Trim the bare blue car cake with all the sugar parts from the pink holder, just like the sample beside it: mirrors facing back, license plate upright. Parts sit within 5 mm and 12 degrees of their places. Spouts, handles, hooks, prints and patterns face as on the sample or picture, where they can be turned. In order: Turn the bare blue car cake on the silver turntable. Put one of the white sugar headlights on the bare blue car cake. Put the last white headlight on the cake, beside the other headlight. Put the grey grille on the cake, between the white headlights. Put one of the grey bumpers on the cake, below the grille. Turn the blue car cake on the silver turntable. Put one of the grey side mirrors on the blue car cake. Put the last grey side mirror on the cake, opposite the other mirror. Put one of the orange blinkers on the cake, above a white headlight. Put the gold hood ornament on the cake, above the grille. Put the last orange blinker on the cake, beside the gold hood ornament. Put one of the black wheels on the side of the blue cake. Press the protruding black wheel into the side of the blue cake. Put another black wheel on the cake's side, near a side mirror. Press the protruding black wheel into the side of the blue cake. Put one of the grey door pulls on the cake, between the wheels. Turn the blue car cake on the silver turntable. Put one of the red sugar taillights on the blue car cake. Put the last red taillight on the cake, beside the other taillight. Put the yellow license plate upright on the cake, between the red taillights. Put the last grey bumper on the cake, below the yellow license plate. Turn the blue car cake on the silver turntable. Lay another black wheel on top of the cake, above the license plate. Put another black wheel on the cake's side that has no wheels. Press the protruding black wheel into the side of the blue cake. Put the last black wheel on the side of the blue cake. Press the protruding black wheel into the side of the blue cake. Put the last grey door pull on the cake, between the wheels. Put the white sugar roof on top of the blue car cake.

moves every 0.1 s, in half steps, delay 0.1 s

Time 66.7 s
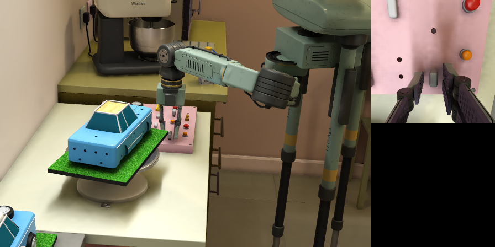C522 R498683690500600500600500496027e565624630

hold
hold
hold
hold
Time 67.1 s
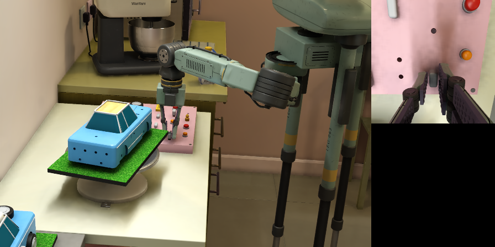C522 R498683690500600500600500496011e565624630

hold
hold
hold
R500498500
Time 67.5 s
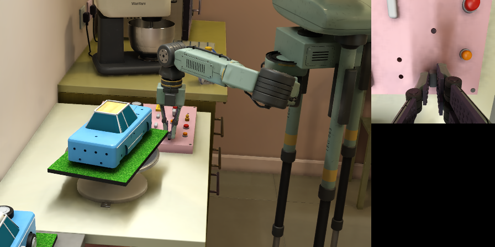C522 R498683690500600500600500496010e565624630

R500486500
R500470500
R498458498500506500500
R497454495500514500500e503484505
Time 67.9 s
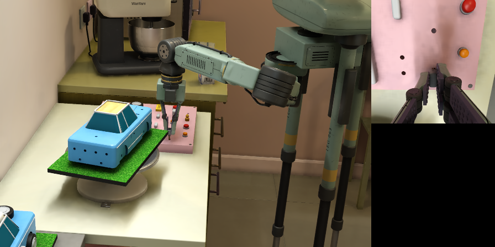C522 R498676690500600500600500492010e566622630

R492450490500524500500e499486506
R486446485500534500500e495492505
R481446480500538500500
R480448478500536500500
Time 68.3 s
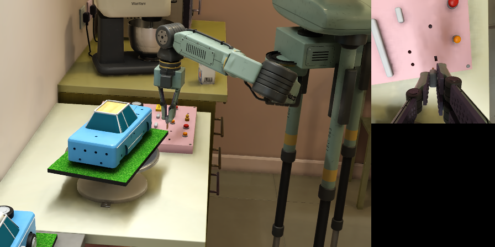C522 R496666687500600500596500471010e565620631

R476448475500536500500
R476452473498536500500
R474454473498536500500
R473454471500538500500
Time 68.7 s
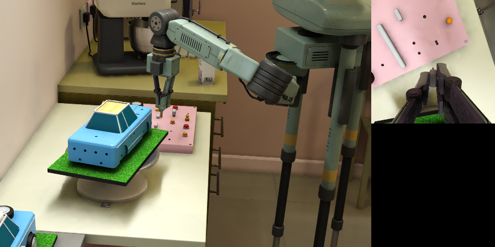C522 R490653680500600500582500443010e561620632

R471458468500538500500
R469458468500536500500e490478512
R469460468498536502500e497462518
R470460466498538502500e489476514
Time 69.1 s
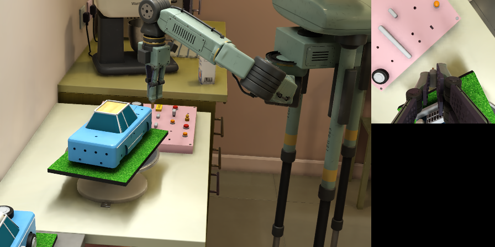C522 R484645674500600500566500425010e558617634

R468464464500538500500e479492512
R466468463500536500500
R465468461498536502500
R465470461498536502500
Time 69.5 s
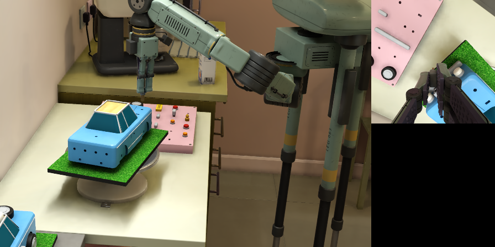C522 R476636664500600500538500408010e553616637

R463474461500536502500e478484518
R461476458500538500500e482474523
R461478458498538502500e479476525
R461484458498536502500e477482524
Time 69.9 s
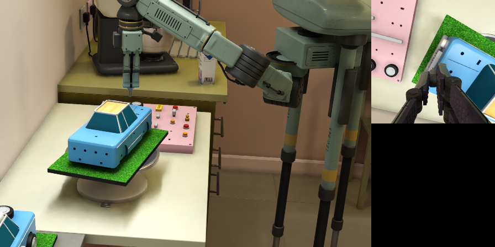C522 R468631656500600501514501401010e547612642

R461490456498536502500e473488524
R458496454500538502500e469492525
R461508458500536502500e468502519
R468518464498532502500e473508511
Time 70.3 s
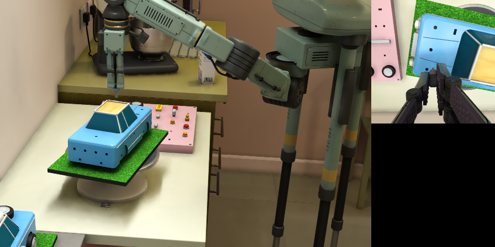C522 R459631645500600501484501401010e540610647

R478522476498526502500
R490518490498516502500
R496510499500508500500
R500504500
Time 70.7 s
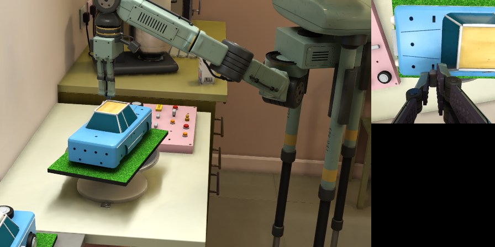C522 R457634643500600500473500404010e538612648

R500502500
hold
hold
R500506500
R500514500
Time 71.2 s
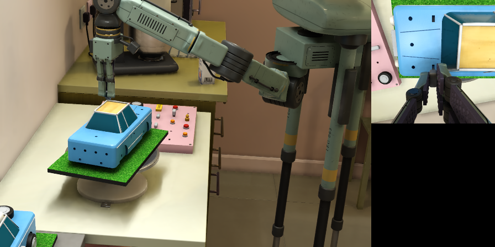C522 R457635643500600500473500404010e538613647

R500516500
R500516500
R500516500
R500518500
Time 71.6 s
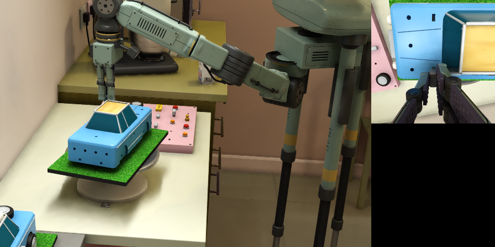C522 R457639643500600500473500404010e539615645

R500520500
R500520500
R500518500
R500516500
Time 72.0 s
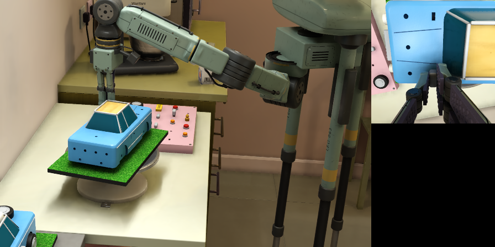C522 R457642643500600500473500404010e540617644

hold
hold
hold
hold
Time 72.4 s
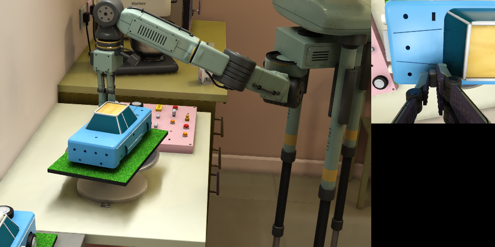C522 R457643643500600500473500404010e540617643

R498504500
R498502498500500500510
R498502498500500500508
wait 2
R500498500
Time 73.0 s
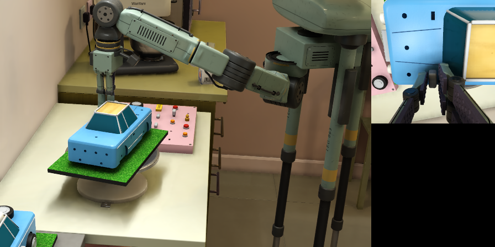C522 R457643643500600500473500404017e540617644

R500486500500498500500
R503474507500494500510
R515472531500484500500e511478504
R526478556500474500500
